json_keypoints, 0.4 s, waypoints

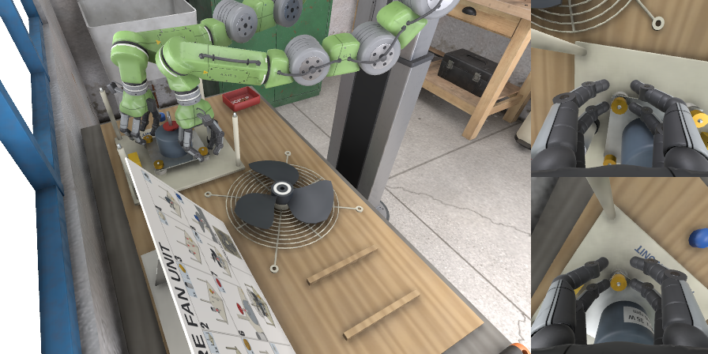R 708 -174 58, 9 -14 -99, -85 -53 0, 29, tips 18 -22 147, 18 23 146, -18 23 147, -18 -22 147. L 597 -1 57, -6 17 -98, 100 -2 -6, 28, tips 18 22 147, 18 -22 147, -18 -23 147, -18 23 147. Base. Camera 873 660 630, -42 -58 -69, -81 58 1
{"right": {"points": [697.5, -157.4, 176.1, 729.0, -161.0, 57.8, 687.5, -186.8, 57.6], "thumb": [18.4, -22.3, 146.7], "index": [18.4, 22.6, 146.4], "middle": [-18.4, 22.9, 146.8], "ring": [-18.4, -22.3, 146.7]}, "left": {"points": [604.1, -21.5, 175.0, 620.9, -1.8, 55.3, 572.9, -0.9, 58.4], "thumb": [18.5, 22.2, 146.9], "index": [18.4, -22.0, 146.6], "middle": [-18.4, -22.5, 146.6], "ring": [-18.4, 22.6, 146.7]}, "base": [0.0, 0.0, 0.000]}

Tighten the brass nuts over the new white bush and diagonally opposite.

{"right": {"points": [696.4, -158.9, 176.5, 721.3, -145.9, 58.2, 710.0, -182.8, 58.1], "thumb": [18.4, -17.3, 146.7], "index": [18.4, 17.6, 146.4], "middle": [-18.4, 16.9, 146.8], "ring": [-18.4, -17.3, 146.7]}, "left": {"points": [603.8, -21.5, 175.0, 620.9, -1.8, 55.4, 572.5, -0.9, 58.5], "thumb": [18.5, 22.4, 146.9], "index": [18.4, -22.6, 147.2], "middle": [-18.4, -22.6, 147.1], "ring": [-18.4, 22.7, 146.7]}, "base": [0.0, 0.0, -0.001]}
